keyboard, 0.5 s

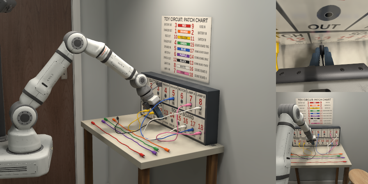R 118 533 1951, 51 86 10, 47 -18 -86, 11. Base. Camera 592, 0 20 98, 100 -1 0

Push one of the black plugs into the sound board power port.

> d15 f1 w8 x11
